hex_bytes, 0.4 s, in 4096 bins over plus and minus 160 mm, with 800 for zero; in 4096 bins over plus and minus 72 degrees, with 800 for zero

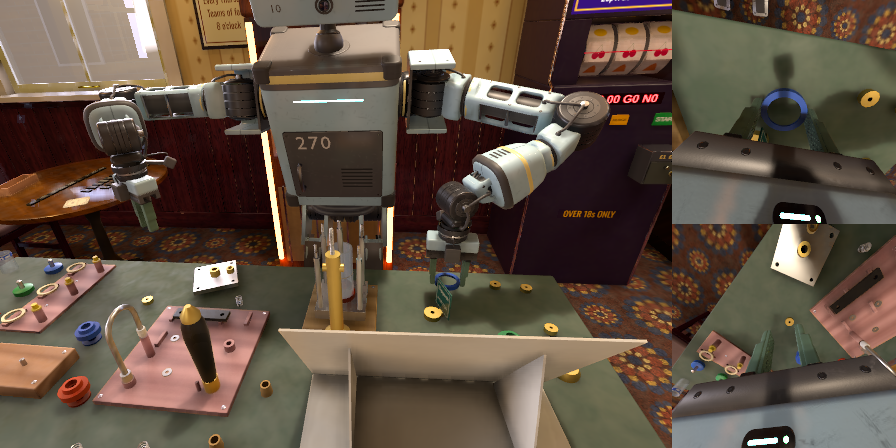R -466 384 759, 0 100 0, 78 0 -63, 30. L 245 544 709, 0 100 -1, 98 0 -21, 59. Base. Camera 1346, -2 47 88, 100 5 0

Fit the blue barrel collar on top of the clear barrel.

800800800800800800B9070E5CF3A78028067EA8F0800800800
